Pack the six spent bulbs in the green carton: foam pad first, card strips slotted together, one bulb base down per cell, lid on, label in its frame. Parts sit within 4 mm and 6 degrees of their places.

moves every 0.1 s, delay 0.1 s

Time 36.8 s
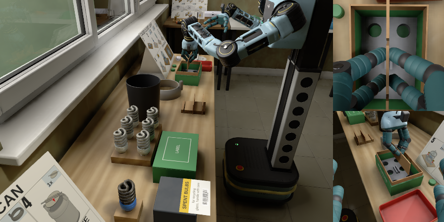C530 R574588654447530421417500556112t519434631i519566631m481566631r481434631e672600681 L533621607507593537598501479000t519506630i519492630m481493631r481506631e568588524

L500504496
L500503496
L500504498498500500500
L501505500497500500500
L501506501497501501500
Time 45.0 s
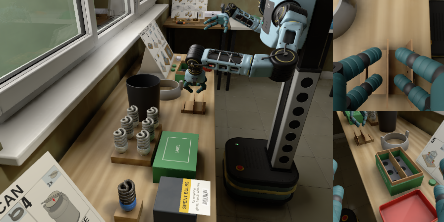C530 R574588654447531421417500556112t519434631i519566631m481566631r481434631e672600681 L533625518508584554599500485014t519515631i519485631m481485631r481515631e601579467

L501510499492500502500
L500517499487500502500
L500522498484500503500
L500522499485500503500
L500520499488500503500
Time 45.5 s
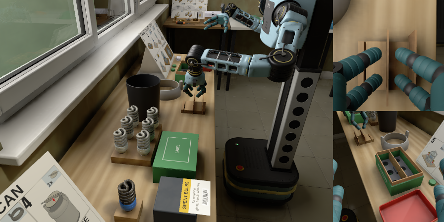C530 R574588654447531421417500556112t519434631i519566631m481566631r481434631e672600681 L532631517507591541599500485014t519515631i519485631m481485631r481516631e601580467

L501518500
L501518500
L501517499
L501516500
L501511500
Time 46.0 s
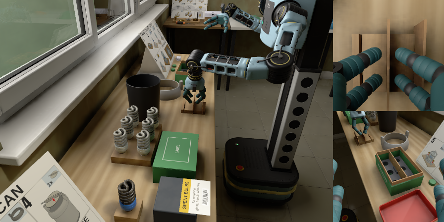C530 R574588654447531421417500556112t519434631i519566631m481566631r481434631e672600681 L532639517505594534599500485014t519515631i519485631m481485631r481516631e600582469

hold
hold
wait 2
Lt500496500i500504500m500504500r500495500
hold
Lm500504500r500495500
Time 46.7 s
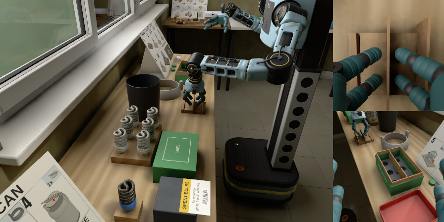C530 R574588654447531421417500556112t519434631i519566631m481566631r481434631e672600681 L532641517505594534599500485011t519513631i519486631m481486631r481514631e600583469

Lt500496500i500504500m500504500r500495500
Li500504500m500504500r500495500
Lt500496500m500504500r500495500
Lt500496500i500504500m500504500r500495500
Li500502501m500499500r500499500
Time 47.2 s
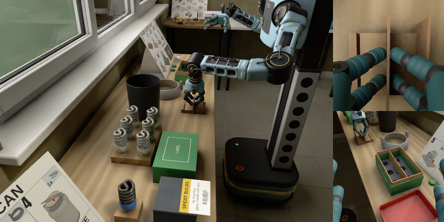C530 R574588654447531421417500556112t519434631i519566631m481566631r481434631e672600681 L532641517505594534599500485001t519508631i519491631m481491631r481508631e600583469

Lt500496498i500508497m500508496r500491496
L501500500t500491495i500517491m500518491r500483490
Lt500487492i500524486m500525486r500476486
Li500522487m500523487
hold
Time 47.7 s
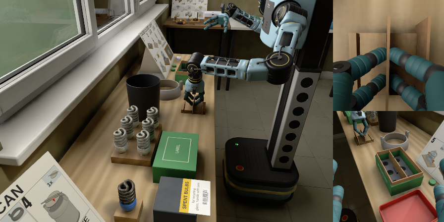C530 R574588654447531421417500556112t519434631i519566631m481566631r481434631e672600681 L532641517505594534599500485000t519506630i519493630m481492630r481506631e600583469

Lr500478487
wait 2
L501487500
L501473501
L501457504500498500500
L501450510502496500500e496484494
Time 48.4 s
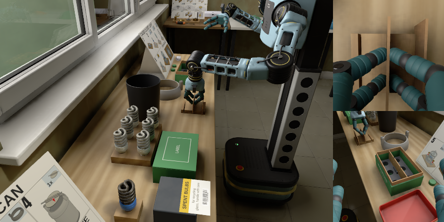C530 R574588654447531421417500556112t519434631i519566631m481566631r481434631e672600681 L532638517505594534599500485000t519506630i519493630m481493630r481506631e600582469

L502455522505491499500
L502466535509486499500
L503477544510482499500
L503483548510480500500
L504486548509478501500
